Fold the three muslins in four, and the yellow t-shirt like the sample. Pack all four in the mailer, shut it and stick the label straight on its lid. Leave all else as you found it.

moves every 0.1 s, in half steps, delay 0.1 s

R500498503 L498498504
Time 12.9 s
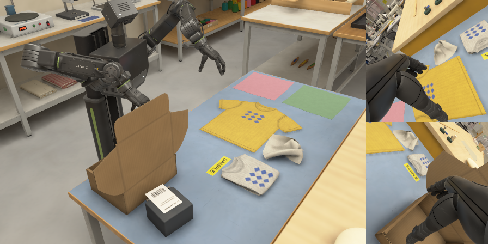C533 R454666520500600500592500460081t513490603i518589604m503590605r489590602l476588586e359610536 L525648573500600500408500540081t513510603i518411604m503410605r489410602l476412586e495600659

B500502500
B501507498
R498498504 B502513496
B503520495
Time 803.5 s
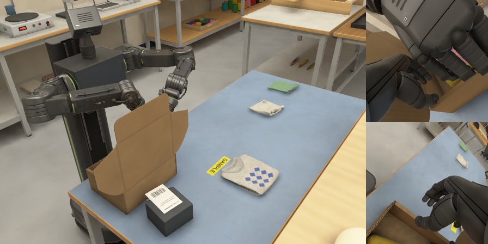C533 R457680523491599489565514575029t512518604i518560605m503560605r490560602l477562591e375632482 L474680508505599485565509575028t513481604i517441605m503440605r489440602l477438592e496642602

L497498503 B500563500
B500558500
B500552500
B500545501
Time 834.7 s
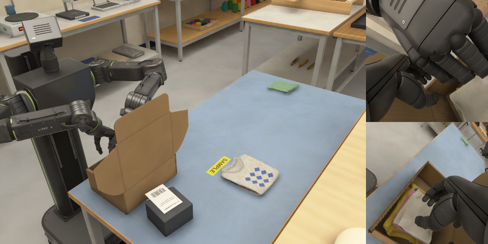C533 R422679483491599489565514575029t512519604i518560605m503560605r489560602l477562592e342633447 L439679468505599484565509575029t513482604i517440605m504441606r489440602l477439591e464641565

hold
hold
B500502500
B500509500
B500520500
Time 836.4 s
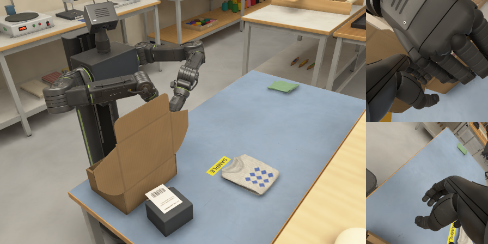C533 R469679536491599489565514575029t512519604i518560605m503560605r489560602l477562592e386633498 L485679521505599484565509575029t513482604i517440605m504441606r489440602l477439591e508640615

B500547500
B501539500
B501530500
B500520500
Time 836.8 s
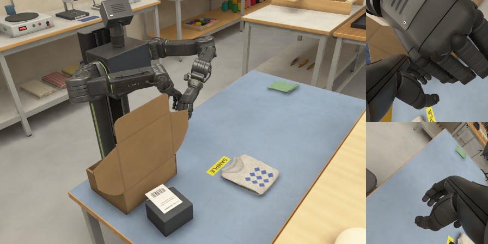C533 R482679551491599489565515575029t512519604i518560605m503560605r489560602l477562592e400633514 L498679536505599483565509575029t513482604i517440605m504441606r489440602l477439591e522640631

B500510500
B500504500
B500507500
B501514499
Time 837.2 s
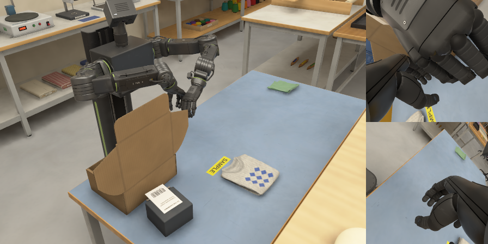C533 R484679554491599489565514575029t512519604i518560605m503560605r489560602l477562592e404633518 L500679539505599484565509575029t513482604i517440605m504441606r489440602l477439591e526640635

B501521499
B501527500
B502534501
B502540500
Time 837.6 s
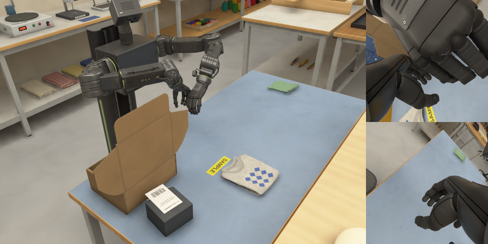C533 R491679561491599489565514575029t512519604i518560605m503560605r489560602l477562592e410633524 L508679546505599484565509575029t513482604i517440605m504441606r489440602l477439591e532641642

B502545500
B503550500
B503555500
B503560500
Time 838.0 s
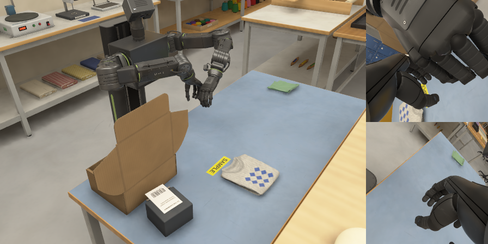C533 R505679576491599489565514575029t512519604i518560605m503560605r489560602l477562592e424633538 L522679561505599484566509575029t513482604i517440605m504441606r489440602l477439591e546640655

B503563500
B504566500
B504569500
B504570500
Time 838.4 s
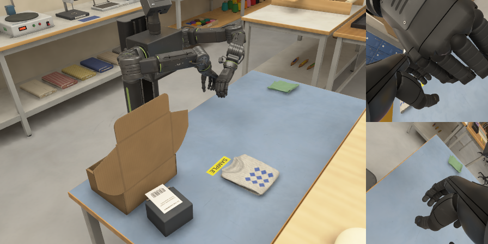C533 R525679596491599489565514575029t512519604i518560605m503560605r489560602l477562592e443633558 L542679581505599484566509575029t513482604i517440605m504441606r489440602l477439591e565640675

B504571500
B504572500
B503572500
B503571500
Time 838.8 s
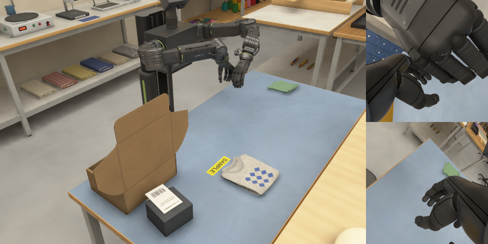C533 R547679619491599489565514575029t512519604i518560605m503560605r489560602l477562592e465633580 L564679604505599484566509575029t513482604i517440605m504441606r489440602l477439591e587640697

B504569500
B504567500
B503565500
B503561500
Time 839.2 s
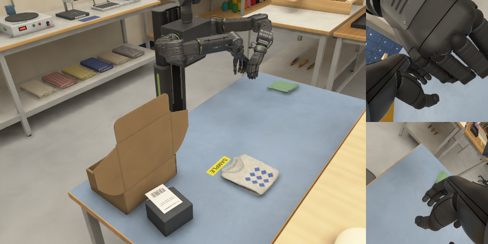C533 R568679641491599489565514575029t512519604i518560605m503560605r489560602l477562592e486633602 L585679626505599484566509575029t513482604i517440605m504441606r489440602l477439591e608640719

B503557500
B503553500
B503548500
B503542500
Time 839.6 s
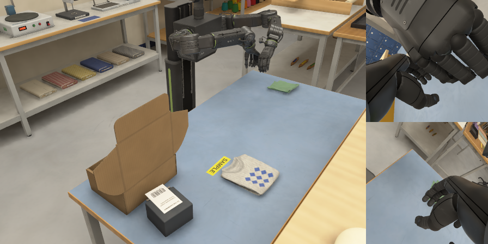C533 R586679659491599489565514574029t512519604i518560605m503560605r489560602l477562592e504633621 L602679644505599484566509575029t513482604i517440605m504441606r489440602l477439591e626640738

B502537500
B501531500
B501524500
B501517500
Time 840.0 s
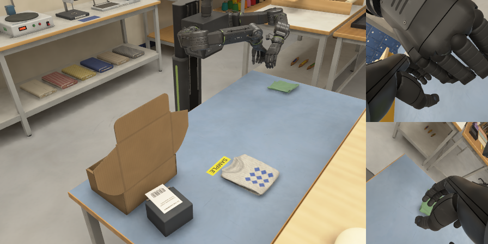C533 R596679669490599489565515575029t512519604i518560605m503560605r489560602l477562592e515633632 L612679654505599484566509575029t513482604i517440605m504441606r489440602l477439591e637640750

B501511500
hold
hold
hold
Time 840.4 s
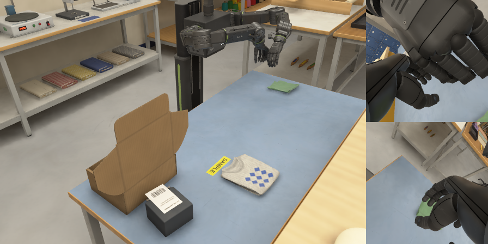C533 R599679672490599489565515575029t512519604i518560605m503560605r489560602l477562592e519633636 L616679657505599484565509575029t513482604i517440605m504441606r489440602l477439591e641640753

hold
hold
hold
R508510500501500499500t500497500i500503500m500503500r500504500l500504500 L508510500501500501500t500503500i500497500m500496500r500497500l500496500
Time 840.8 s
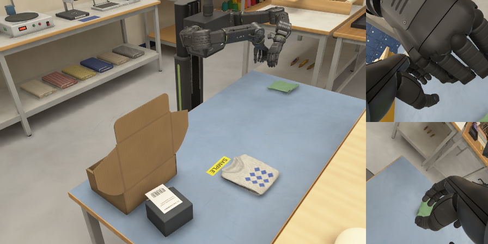C533 R599679672491599489565514575029t512519604i518560605m503560605r489560602l477562592e519633636 L615679657505599484566509575029t513482604i517440605m504441606r489440602l477439591e641640753

R517522498 L518522499506500503500
R530538497504500496500 L533538497507500504500
R538550494506500495500 L543550496510500507500
R546560493507500493500 L551560493511500509500
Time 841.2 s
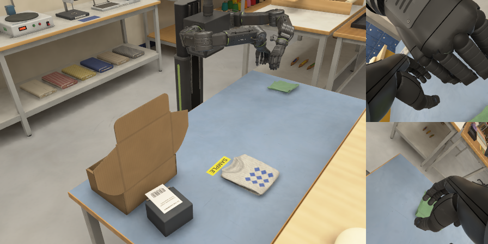C533 R603684671492599491565512575034t512516604i518563605m503563605r489564602l477565592e521635636 L619683656503599487565508575035t513484604i517437605m504437606r489437602l477435591e641643752

R548568490507500493500 L553568492514502509500
R550572489507500493500e539546504 L553574489513502505500
R547576489507500493500e542546507 L548576490511500503500
R543572490506500492500 L543572490509500497500
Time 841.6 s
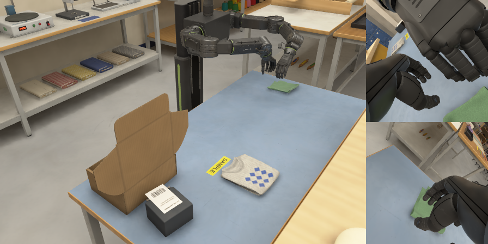C533 R612696669495600496565506575035t512516604i518563605m503563605r489564602l477565592e528643636 L629696655497600495566505575035t513484604i517437605m504437606r489437602l477435591e639652747

R537568490504500493500 L537566493507500496500
R529556492503500494500 L529554492
R520544492503500494500 L520542495503498494500
R511526498 L510524496
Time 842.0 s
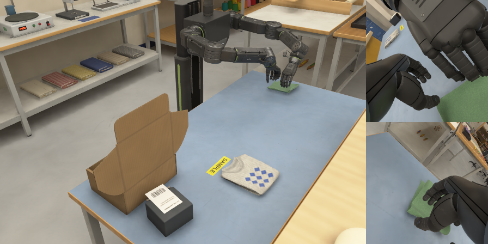C533 R618707668498600499565502576035t512516604i518563605m503563605r489564602l477565592e533651637 L635707653498600499566502575035t513484604i517437605m504437606r489437602l477435591e634659741

hold
hold
L498498504
R499498501
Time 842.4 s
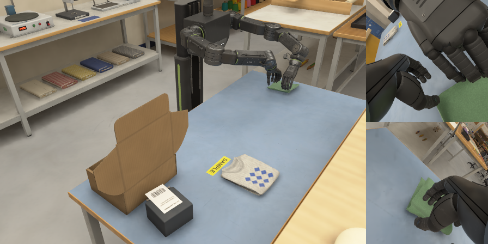C533 R620710667500600500565500576035t512516604i518563605m503563605r489564602l477565592e534654638 L637710652500600500565500576035t513484604i517437605m504437606r489437602l477435591e633660739

L500500503
R499504501 L500504503
R500510500 L500510503
R501518501 L501518504500502500500
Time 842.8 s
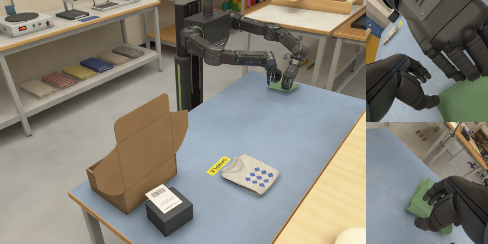C533 R620711667500600500565500576035t512516604i518563605m503563605r489564602l477565592e534654638 L637711652500600500565500576035t513484604i517437605m504437606r489437602l477435591e633660739

R501522501 L503522506
R501526501 L504526507
R501524501 L504524507
R501522501 L503522506
